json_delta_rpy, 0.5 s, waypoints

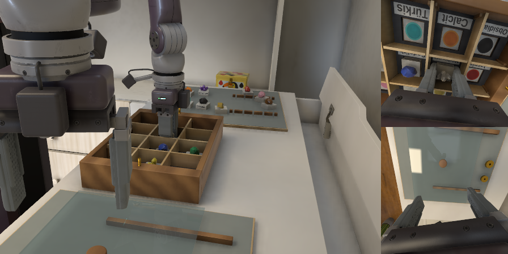R 341 -480 172, 0 0 -100, 96 27 0, 94. L 315 -26 39, 1 0 -100, 0 100 0, 35. Base. Camera 519 -747 361, -19 91 -37, 98 22 2

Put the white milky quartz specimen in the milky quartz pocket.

{"right": {"position": {"x": 0.0, "y": 0.1, "z": 0.0}}, "left": {"position": {"x": 0.3, "y": 0.0, "z": 0.2}, "grip": 0.53}, "base": {"forward": 0.1, "left": 0.0, "turn_left": 0.0}}
